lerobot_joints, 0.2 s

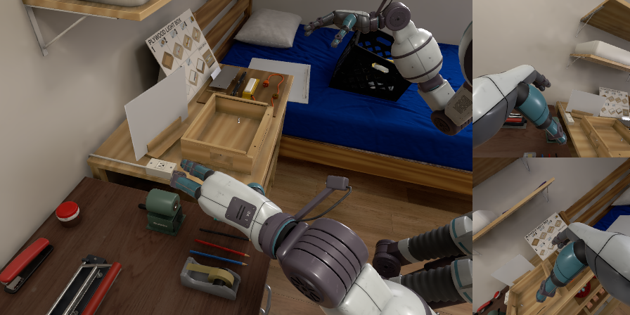R joints 13 35 39 137 64 -67 68, 552 -403 339, 53 73 -43, 81 -59 0, 119, tips 21 -14 152, 30 130 154, 6 130 155. L joints 10 39 37 133 73 -56 37, 558 393 332, 47 -67 -57, -88 -32 -35, 119, tips 21 13 152, 30 -130 154, 6 -130 154. Torso joints 477. Base. Camera 380 768 764, 28 -69 -66, -91 -41 4
{"right_j1.pos": 12.6, "right_j2.pos": 35.2, "right_j3.pos": 39.3, "right_j4.pos": 136.8, "right_j5.pos": 63.5, "right_j6.pos": -67.3, "right_j7.pos": 67.7, "right_grip.pos": 100, "right_thumb_x.pos": 21.3, "right_thumb_y.pos": -13.6, "right_thumb_z.pos": 151.9, "right_index_x.pos": 29.9, "right_index_y.pos": 129.6, "right_index_z.pos": 153.6, "right_middle_x.pos": 5.7, "right_middle_y.pos": 130.2, "right_middle_z.pos": 154.5, "left_j1.pos": 9.6, "left_j2.pos": 39.4, "left_j3.pos": 37.5, "left_j4.pos": 133.4, "left_j5.pos": 72.7, "left_j6.pos": -56.2, "left_j7.pos": 37.4, "left_grip.pos": 100, "left_thumb_x.pos": 21.4, "left_thumb_y.pos": 13.5, "left_thumb_z.pos": 151.9, "left_index_x.pos": 29.9, "left_index_y.pos": -129.6, "left_index_z.pos": 153.6, "left_middle_x.pos": 5.8, "left_middle_y.pos": -130.1, "left_middle_z.pos": 154.5, "t1.pos": 476.8, "forward.pos": 0.0, "left.pos": 0.0, "turn_left.pos": 0.0}

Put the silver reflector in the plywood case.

{"right_j1.pos": 12.6, "right_j2.pos": 35.2, "right_j3.pos": 39.3, "right_j4.pos": 136.8, "right_j5.pos": 63.5, "right_j6.pos": -67.3, "right_j7.pos": 67.8, "right_grip.pos": 100, "right_thumb_x.pos": 21.2, "right_thumb_y.pos": -13.5, "right_thumb_z.pos": 151.9, "right_index_x.pos": 30.0, "right_index_y.pos": 129.5, "right_index_z.pos": 153.6, "right_middle_x.pos": 5.7, "right_middle_y.pos": 130.2, "right_middle_z.pos": 154.5, "left_j1.pos": 9.6, "left_j2.pos": 39.5, "left_j3.pos": 37.5, "left_j4.pos": 133.3, "left_j5.pos": 72.7, "left_j6.pos": -56.2, "left_j7.pos": 37.4, "left_grip.pos": 100, "left_thumb_x.pos": 21.3, "left_thumb_y.pos": 13.5, "left_thumb_z.pos": 151.9, "left_index_x.pos": 29.9, "left_index_y.pos": -129.5, "left_index_z.pos": 153.6, "left_middle_x.pos": 5.8, "left_middle_y.pos": -130.1, "left_middle_z.pos": 154.5, "t1.pos": 476.8, "forward.pos": 12.0, "left.pos": -35.3, "turn_left.pos": 0.8}
